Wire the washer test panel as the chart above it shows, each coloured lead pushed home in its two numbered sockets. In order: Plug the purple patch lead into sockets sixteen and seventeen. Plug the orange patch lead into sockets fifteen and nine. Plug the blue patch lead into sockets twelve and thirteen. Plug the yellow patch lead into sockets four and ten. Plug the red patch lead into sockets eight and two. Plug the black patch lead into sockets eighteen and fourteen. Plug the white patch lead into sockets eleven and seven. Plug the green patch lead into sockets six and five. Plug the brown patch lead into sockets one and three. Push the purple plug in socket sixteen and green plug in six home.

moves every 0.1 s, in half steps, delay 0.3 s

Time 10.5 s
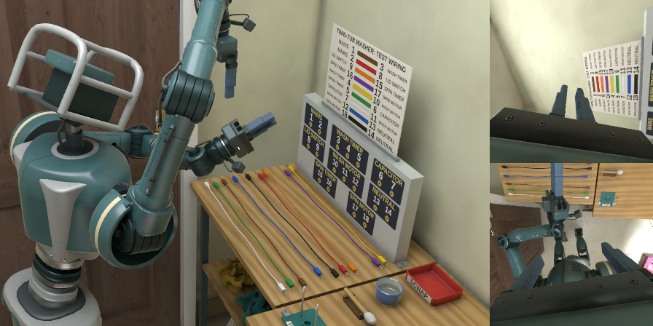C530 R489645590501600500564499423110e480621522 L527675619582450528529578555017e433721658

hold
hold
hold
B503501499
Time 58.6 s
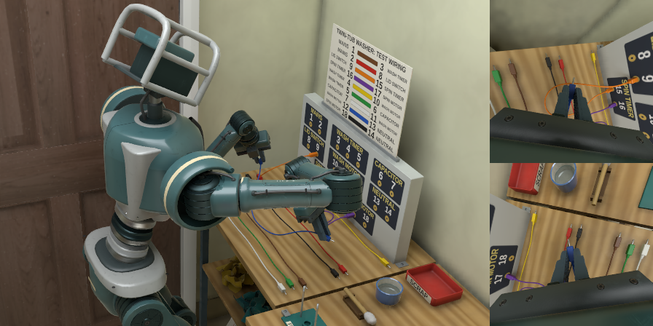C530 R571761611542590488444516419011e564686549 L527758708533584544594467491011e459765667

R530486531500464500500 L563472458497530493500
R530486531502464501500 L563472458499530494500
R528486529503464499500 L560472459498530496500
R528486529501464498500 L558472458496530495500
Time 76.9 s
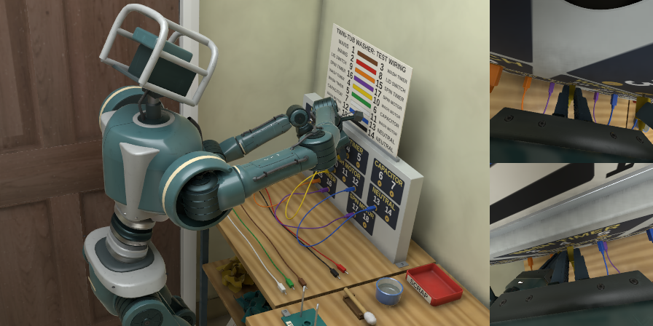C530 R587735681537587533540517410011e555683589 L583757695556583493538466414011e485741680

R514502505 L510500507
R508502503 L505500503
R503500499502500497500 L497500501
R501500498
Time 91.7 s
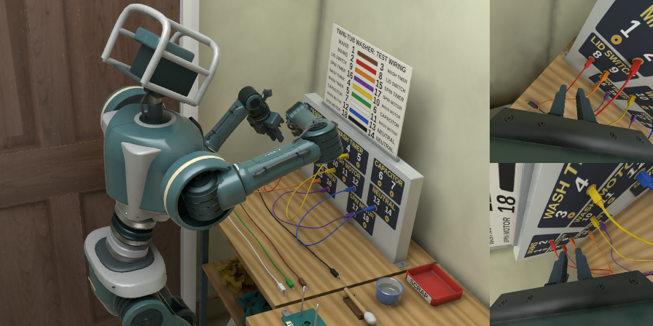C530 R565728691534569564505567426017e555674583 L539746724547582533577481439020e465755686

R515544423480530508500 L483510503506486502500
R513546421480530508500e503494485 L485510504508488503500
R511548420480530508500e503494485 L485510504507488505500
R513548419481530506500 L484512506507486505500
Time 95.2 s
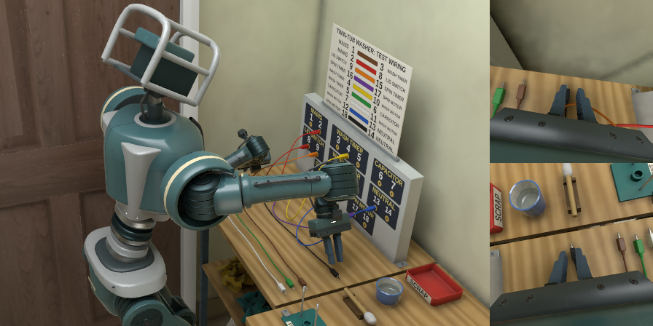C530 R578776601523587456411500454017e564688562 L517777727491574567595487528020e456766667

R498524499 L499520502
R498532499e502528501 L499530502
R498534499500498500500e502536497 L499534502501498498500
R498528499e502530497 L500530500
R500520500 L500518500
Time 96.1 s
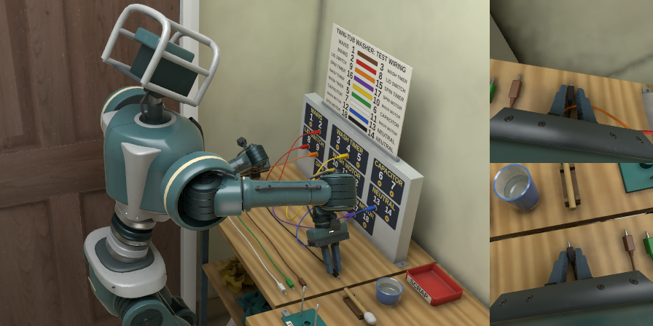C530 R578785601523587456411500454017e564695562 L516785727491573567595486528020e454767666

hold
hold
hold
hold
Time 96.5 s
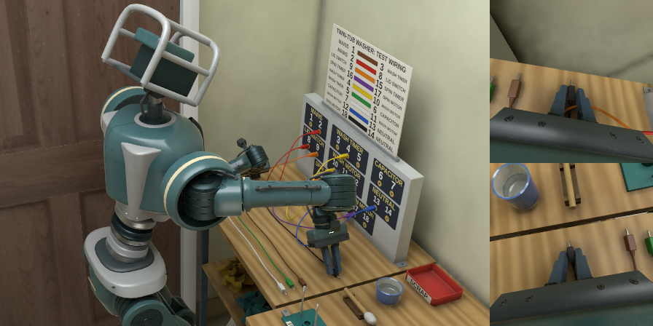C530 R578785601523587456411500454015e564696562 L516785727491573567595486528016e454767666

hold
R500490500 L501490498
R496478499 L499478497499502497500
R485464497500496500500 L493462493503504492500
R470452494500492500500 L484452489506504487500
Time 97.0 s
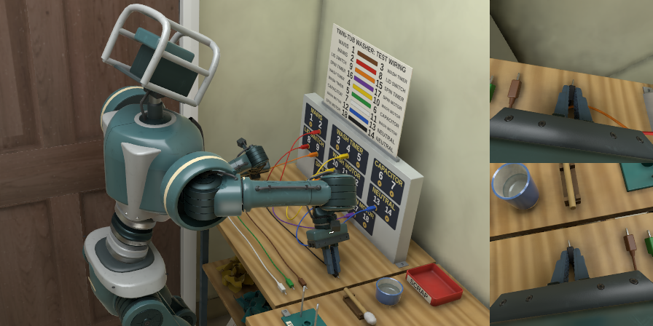C530 R578785600523586456411500454011e564696562 L516785727491573567595486528011e454767666

R455446488500488500500 L476444481510508478500
R445446484499486502500 L472444478514512473500
R449452486499482502500 L476444471514514473500e436514487
R461460493499480502500 L488444468515516479500
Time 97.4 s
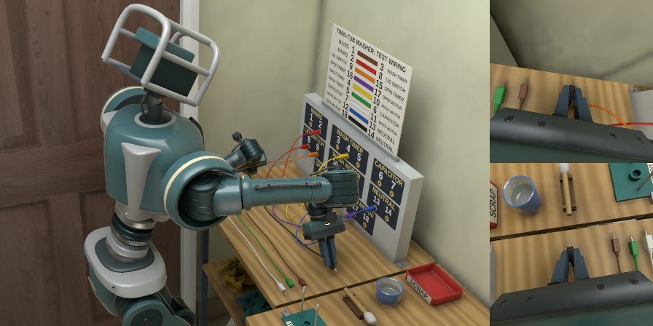C530 R573776600526587457413501450011e564691560 L514776725498572570594478525011e452768665

R486472503500478500500 L509444460515522489500
R509482511500476500500 L527444453515528496500
R523486516500474500500 L537446450514532500500
R527488517500472500500 L540444450515534503500
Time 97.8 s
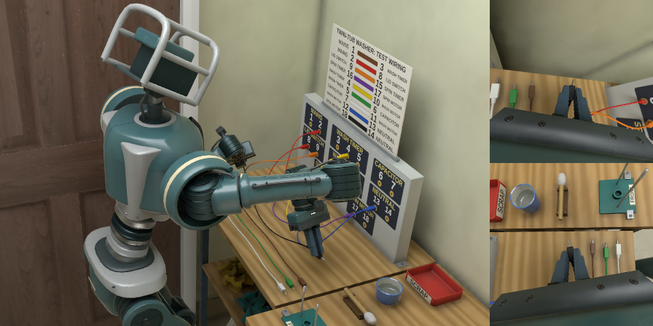C530 R563766597531587461422500438011e564684555 L510764719519562576591459510011e440771662

R527490517500472500500 L542444446517534504500e521494519
R526490518500472500500 L542444446517532504500e527492521
R528490519500472500500 L542444446517532504500
R528488519502472501500 L543444445514534505500
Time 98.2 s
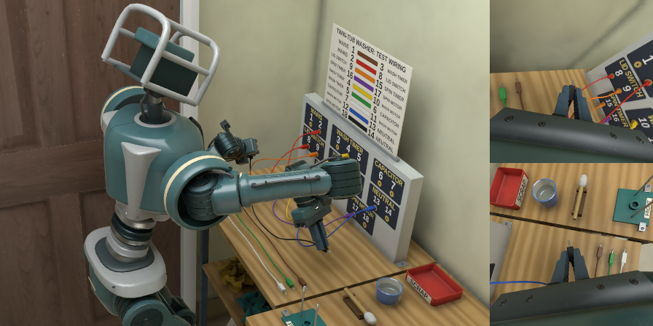C530 R568763601538587468436500423011e564681554 L518751708538553576590460483011e440771663

R528488519502472501500 L544446443514534505500
R528488519501470498500 L544450443515534503500
R530488521501470498500 L547470440515534503500e525490513
R531488522500468500500 L548490434515534503500e513494509
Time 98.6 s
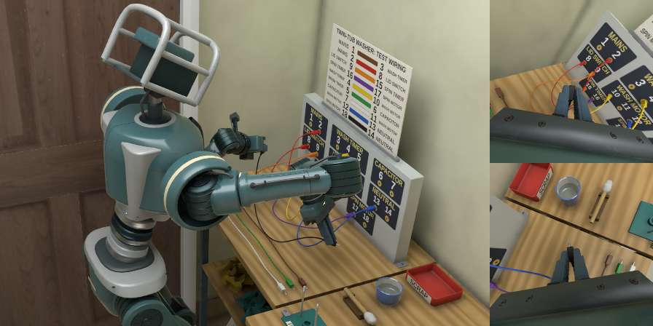C530 R574761605544587477453500412011e563679552 L528739695555546570584467457011e447769666

R533486523500466500500 L549514429512534504500e499498504
R533486523500464500500 L551528426511536505500
R532486524500464500500 L551536426511536505500
R533486526500462500500 L552538424510536502500
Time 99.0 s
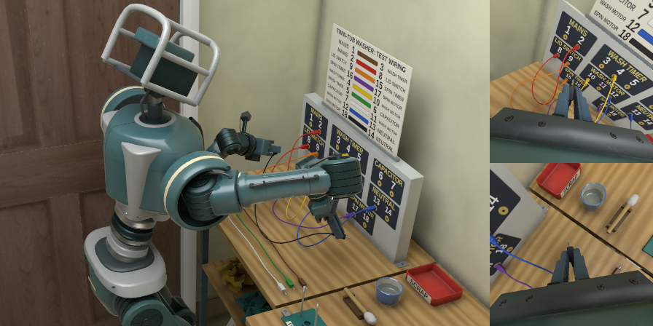C530 R581758609548587488476500403011e563677550 L538734682570541559571475434011e453767668

R533484526503462499500 L552538424510536502500
R532484524503464499500e496492485 L551538426509534504500e512494508
R528488522500468500500 L556542434503528507500
R524494519500472500500 L562550446495522511500
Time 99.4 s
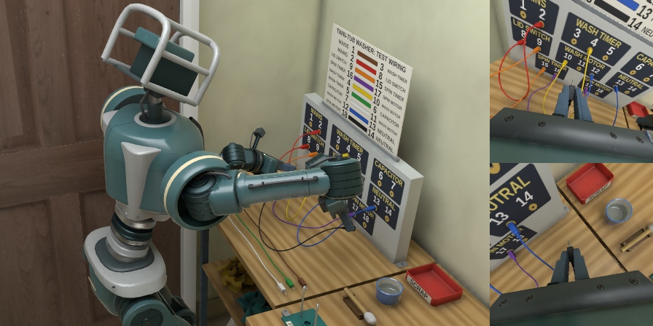C530 R588755615550587501503500400011e562676546 L549742665582539542551483416011e452768668

R520498514500480500500 L572560460485514514500
R515500510500484500500 L577566470477506518500
R513502509500486500500 L578568479472502519500
R512502508500488500500 L580570480472502519500
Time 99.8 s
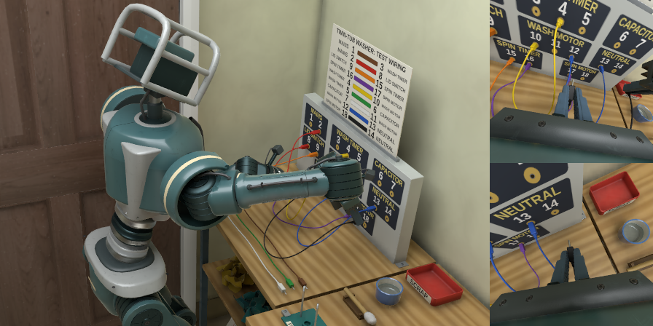C530 R594753619548587513526500403011e562675543 L562752652586544526535486407011e456766668

R513502509500488500500 L579568481475502519500
R515502510500488500500 L577562483475500519500
R525504513500492500500 L572550494480500515500
R533506516500496500500 L561534503487500508500
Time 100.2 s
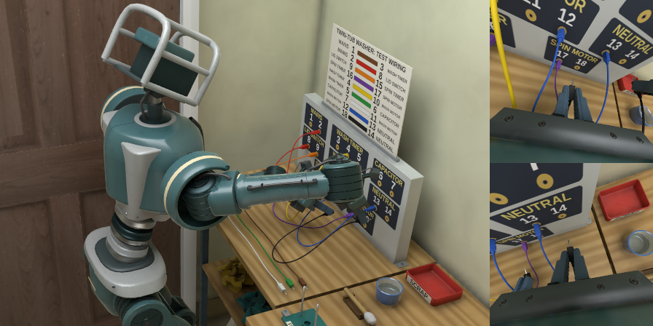C530 R596753621546587518536500407011e562676543 L579767647579560514536474410011e468762661

R529506515 L542518510
R519504511 L525506510
R511502505 L513500506
R504500501
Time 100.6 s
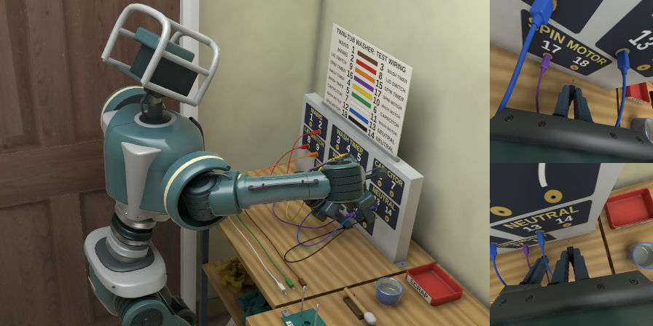C530 R602754624545587520541500409011e563678545 L594777646573568506538466414011e480754657

hold
hold
R506502502 L505502503
R513504502 L510504507499500502500
R518506505 L516504509
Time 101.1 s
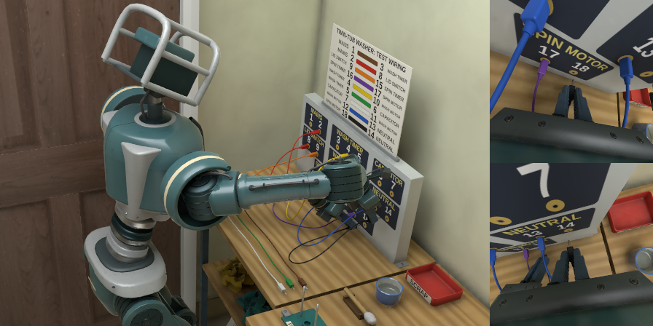C530 R604755625545587520541500409011e563679546 L596777646573568506538466414011e483751657

R521506508 L519502508
R523504509 L520502509
R523502509 L522502510
R523502509 L524500512
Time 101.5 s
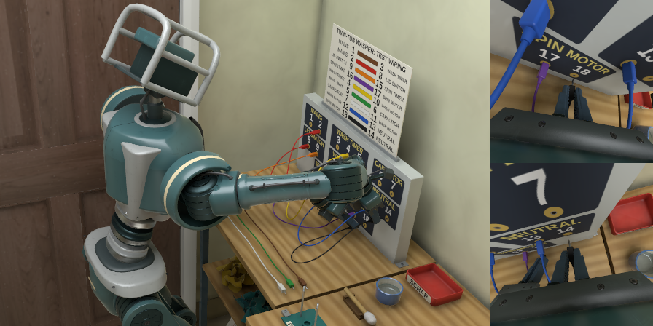C530 R607756626545587520541500409011e563680548 L598778648573568506538466414011e485750657

R526500511501500498500 L525500513
R525500510 L525500513
R525500510 L527500514
R521500508
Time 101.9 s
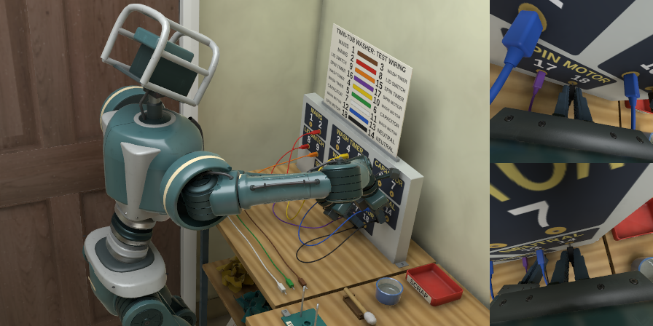C530 R611756628545587520541500409011e564681550 L602778649572569505538466414011e488746657

hold
R515500506 L516500509e504494512
R510500502 L512500508e500498517
R504500501e498490496 L505500506e495502514
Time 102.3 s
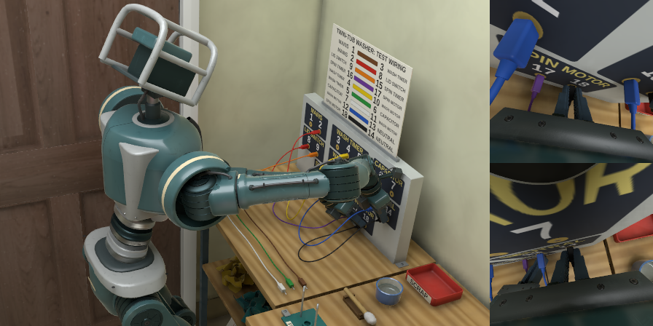C530 R612756628544588520541500409011e564682552 L604778650572570505539466414011e490743657

R501500498 L501500503e494504513
R500498500 L501500503
L501500503
R500498500
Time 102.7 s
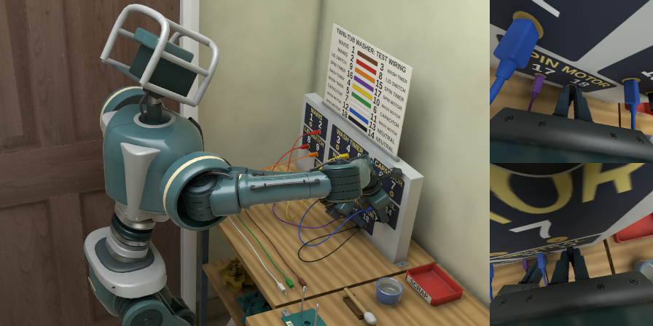C530 R612756628545587520541500409011e564681551 L604778650572569505539466414011e490744659

hold
R500498500500500500510 L501500503501500498510
R500498500500500500506 L501500503501500498509
hold
hold
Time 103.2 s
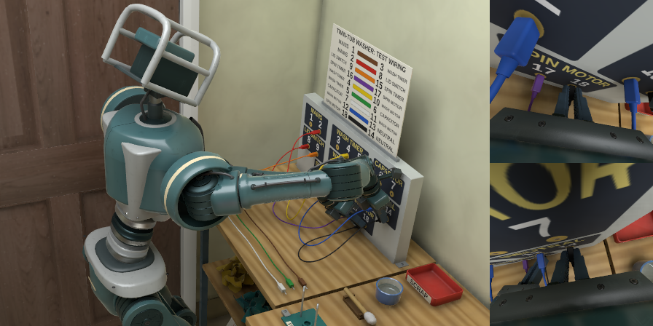C530 R612756628545587520541500409011e564681551 L604778650572569505538466414011e490744660

R498500499 L497500498
R489494495 L488496496
R480488491 L473490493
R465478483500502500500 L451480486501498496500
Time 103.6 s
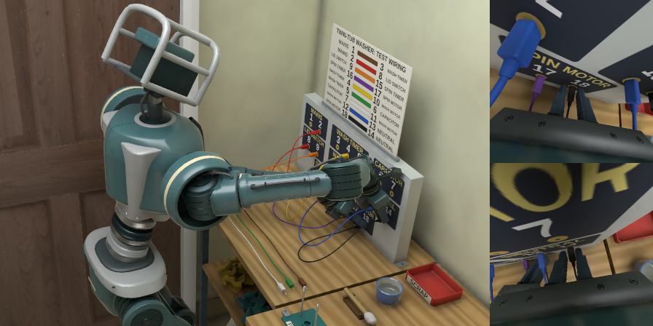C530 R612756628545587520541500409017e564681551 L604778650573568505538466414020e490744660

R453472477500506500500 L430472481504496491500
R452480471500514500500 L414470477507496483500
R456490472500522500500 L406468474509494477500
R461498473500526500500 L403470472509492472500e405558497
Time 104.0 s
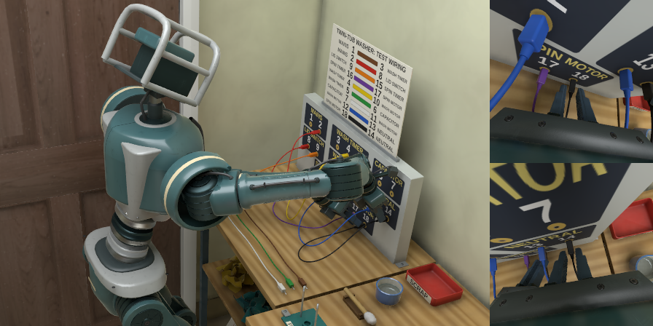C530 R608753626545587520540500408017e563678548 L598775648574567506538466414020e484750662

R461500473499528502500 L402468473511490471500e402548493
R461502473499528502500 L402472480509488472500e403542489
R461504473500528500500 L406476496507484476500
R461508473500528500500 L417484525501478488500
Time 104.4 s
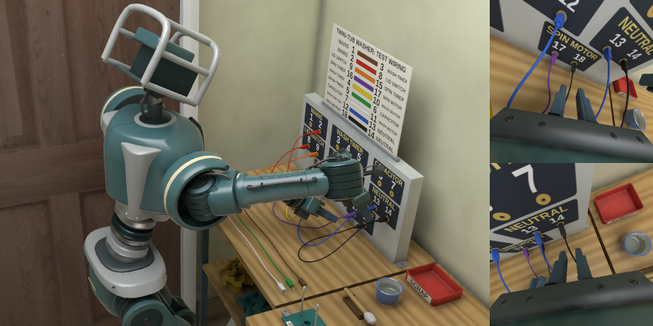C530 R598750620548586514527501404017e562675543 L578769643583554513537465414020e466763662

R459510472499528502500 L423492551496472499500
R459514472497530501500 L425498572491468506500e450508502
R458516473498530499500 L427502581489466509500e461504514
R458516473500530500500 L429504585488464511500e466502510
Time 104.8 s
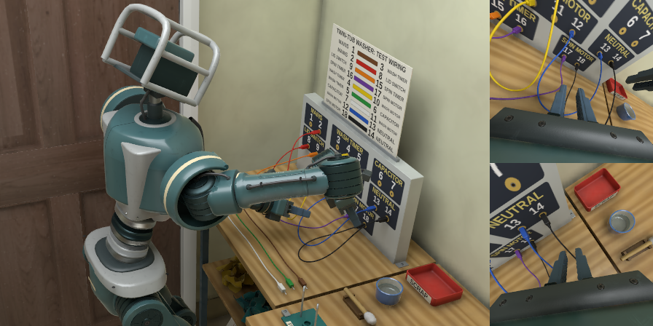C530 R590751614550587504506501400017e561674543 L557764643588540526541463417020e447770659

R458514473499528502500 L427504584488464511500e467502502
R458514473499528502500 L426504582488464511500e468502497
R459514474500530500500 L426504582488464511500e472502498
R458516473500530500500 L426502582488462511500e475500497
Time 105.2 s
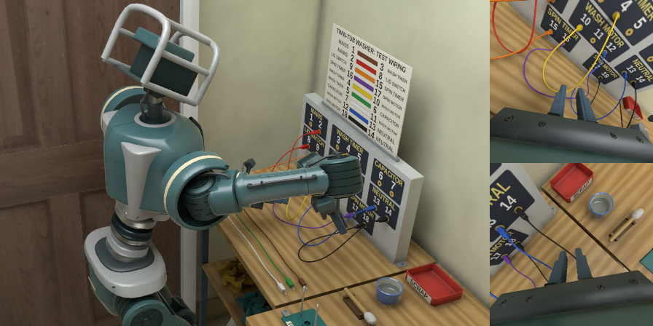C530 R580754608550586492483500401017e562674545 L541763659577548542562460433020e437772661

R458516473500530500500 L427502581488464511500e480500498
R458516473500530500500 L424504581488464511500e483500500
R458514473500528500500e501504513 L426504578488464511500e489500502
R456514472499528502500 L426502578488464511500e492498504
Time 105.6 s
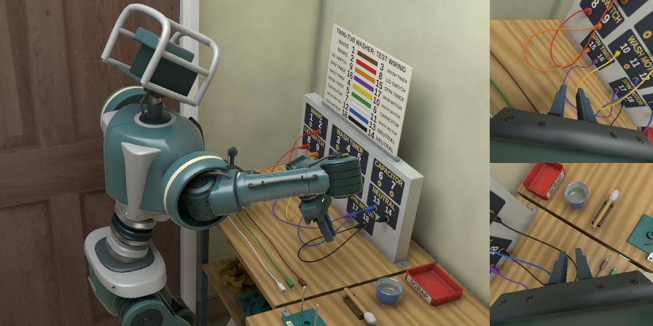C530 R571757602546587481462500407017e562676547 L525764677560558555580460455020e430772660

R458514473499530502500 L425502577488466511500e495498507
R457514475500530500500 L425502577488466511500e500500510
R455514474500530500500 L426502575488464511500e506500509
R455518474500530500500 L431502564489466509500e512500486
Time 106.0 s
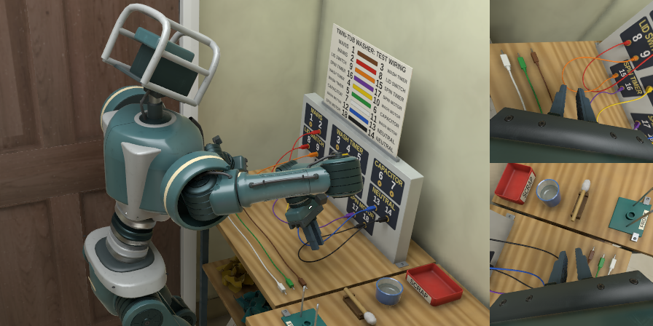C530 R562761596541587472443500418017e563677550 L509765694539568562591463482020e427772661

R454520471500532500500 L438508547492470509500e515504461
R450524470499534502500 L445518523495476507500e508506447
R450528470499536502500 L456528504497480505500e495504441
R457536475500530500500 L466536493498484503500e480500447
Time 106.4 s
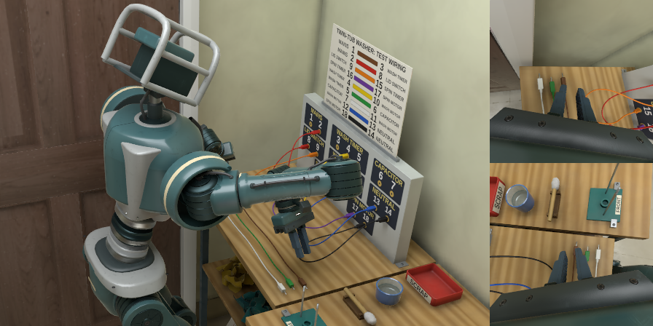C530 R552764590534587463426501433017e564680551 L493765710518576563595470509020e427772661

R466540482500522500500 L477540491501490503500
R481536489500514500500 L487536494502494501500
R493526495 L497526498
R498516499 L500514500
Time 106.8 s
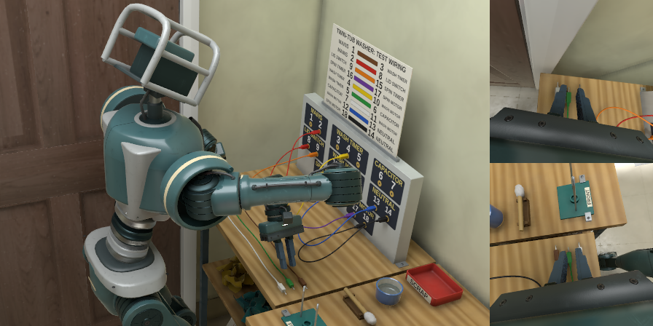C530 R542770584523587456412500453017e564686552 L483771712505578562593474525020e426772650

R500504500500500500500 L500506500
R500500500
hold
R502502501
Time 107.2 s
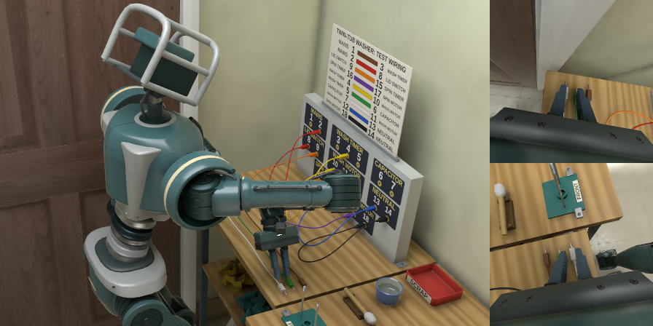C530 R540776582521587455409500459017e565691554 L481777711503578563593474527020e422772646

R502510501 L501508498
R500522500500498500500 L501520498
R500530500 L501530498
R500532500 L499532497
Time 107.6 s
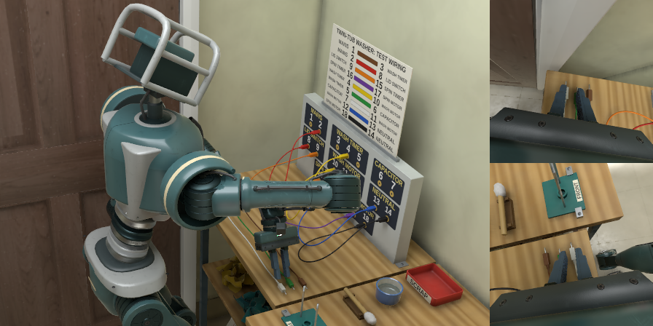C530 R540777583521587455409500459017e565691554 L481777711503578562593474527020e422772646

R501528498 L498526499
R500520500 L500518500
L500510500
R500502500 L500504500
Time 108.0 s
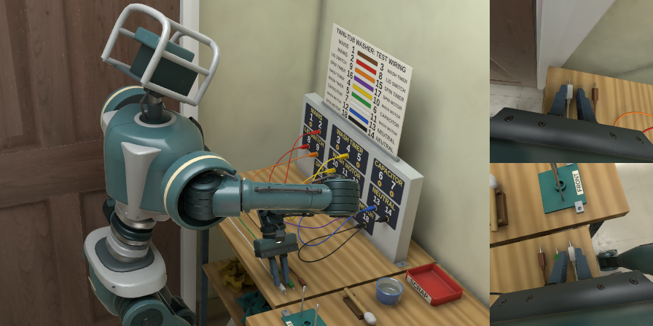C530 R540783582521587455409500458017e565695555 L481783711503578562593474527020e419771644

L500502500498500499500
R500500500500500500483 L500502500498500499480
hold
hold
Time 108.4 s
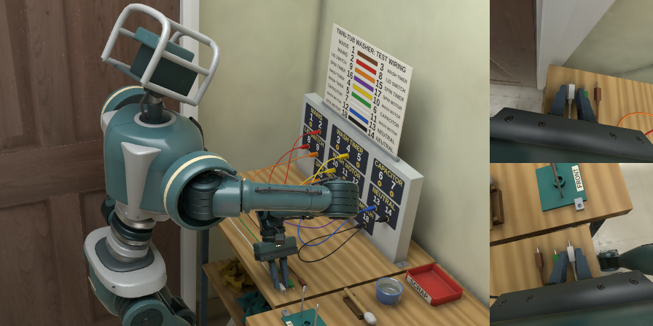C530 R540785582521587455409500458017e565696556 L481785711503578563593474527020e418771644

hold
hold
hold
hold
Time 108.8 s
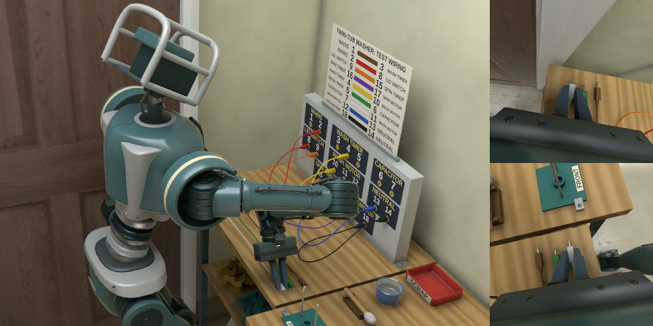C530 R540785582521587455409500458011e565696556 L481785711504578562593474527011e418771643

hold
R502490501 L498492499
R501478503500498500500 L501480498500500500500
R499460504500496500500 L504460498503504492500e502502508
R498446506500492500500 L509446494505508486500e494500508
R504442512500486500500 L516442491505512479500
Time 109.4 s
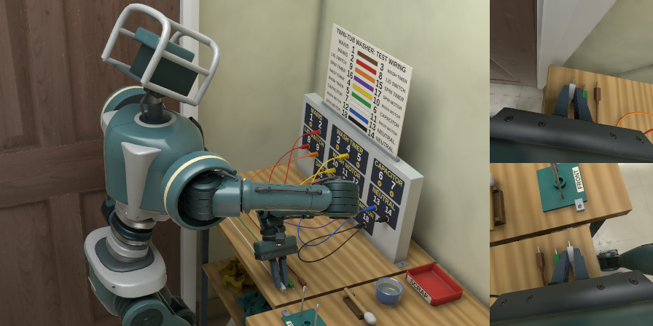C530 R540784583521587455409500458011e565696556 L481784711504578562593474527011e419771643

R511444515500480500500 L528448488504518476500
R528452519499472502500 L544462482501522481500
R542458527500468500500 L560474476499526484500
R550462530500466500500 L569482475496530488500
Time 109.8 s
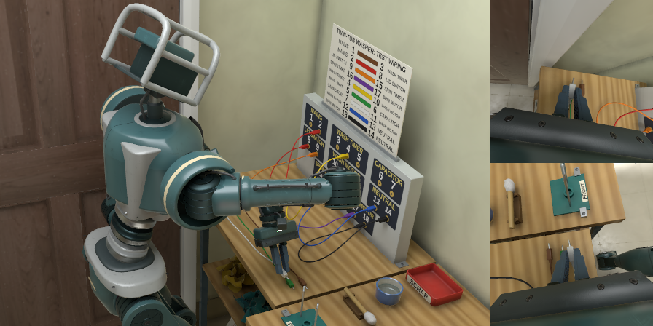C530 R540772585525587457413500451011e565689555 L484772709518575564590462520011e418771645

R553464532500464500500 L573486472495532489500e529506525
R555464533500462500500e492464487 L574486471494530491500e532504527
R555464533500462500500 L574486471494530491500
R555464533501464498500 L574486471494530491500
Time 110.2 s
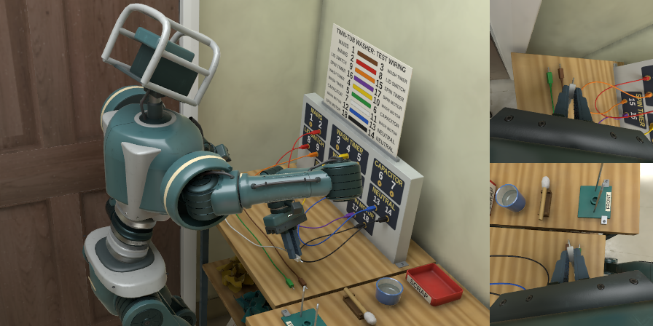C530 R549763590534587464428500431011e564681552 L497767704538573557588452502011e421772646

R553464532501464498500 L574486471495530489500
R552464534500462500500 L572486470495532489500
R553462532500462500500 L572486470494532491500
R552464534500462500500 L570484469494530491500
